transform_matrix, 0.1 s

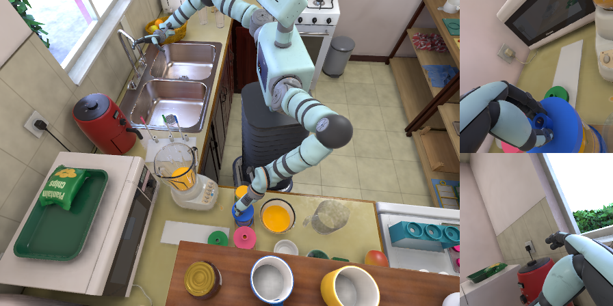R 584 -262 1274, 0 98 -19, 94 7 35, 81, tips 13 -31 89, 18 110 90, 3 110 91. L 242 541 1078, 1 0 -100, -83 -56 -1, 16, tips 13 -24 104, 20 -52 106, 5 -52 105. Base. Camera 289 850 2026, -3 -52 -85, -99 13 -5
right matrix: -0.352 0.936 -0.002 0.584 0.179 0.070 0.981 -0.262 0.919 0.345 -0.192 1.274; gripper: 0.081; thumb: 0.013 -0.031 0.089; index: 0.018 0.110 0.090; middle: 0.003 0.110 0.091
left matrix: 0.563 -0.826 0.005 0.242 -0.826 -0.563 0.003 0.541 0.000 -0.006 -1.000 1.078; gripper: 0.016; thumb: 0.013 -0.024 0.104; index: 0.020 -0.052 0.106; middle: 0.005 -0.052 0.105
base: 0.000 0.000 0.000

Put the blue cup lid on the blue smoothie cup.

right matrix: -0.352 0.936 -0.002 0.585 0.179 0.069 0.981 -0.261 0.919 0.345 -0.192 1.273; middle: 0.003 0.111 0.091
left matrix: 0.563 -0.827 -0.001 0.238 -0.827 -0.563 -0.001 0.541 0.000 0.001 -1.000 1.076; gripper: 0.001; thumb: 0.014 -0.040 0.099; index: 0.018 -0.042 0.103; middle: 0.005 -0.046 0.102
